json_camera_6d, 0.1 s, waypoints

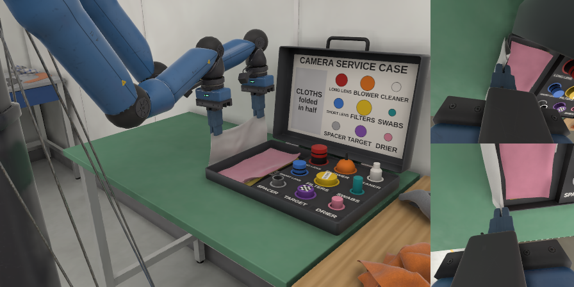R 3 -37 1109, 8 94 34, 72 18 -67, 2. L 139 -96 1240, 8 94 34, 72 18 -67, 2. Base. Camera 498, -6 -93 -36
{"right": {"position": [0.003, -0.037, 1.109], "rotation": [0.687, -0.299, 0.662, 0.722, 0.177, -0.669], "gripper": 0.002}, "left": {"position": [0.139, -0.096, 1.240], "rotation": [0.686, -0.299, 0.664, 0.723, 0.177, -0.668], "gripper": 0.002}, "base": [0.000, 0.000, 0.000]}

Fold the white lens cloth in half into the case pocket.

{"right": {"position": [0.014, -0.025, 1.101], "rotation": [0.678, -0.303, 0.670, 0.730, 0.167, -0.663], "gripper": 0.000}, "left": {"position": [0.155, -0.082, 1.227], "rotation": [0.680, -0.302, 0.668, 0.728, 0.165, -0.666], "gripper": 0.000}, "base": [0.000, 0.000, -0.001]}
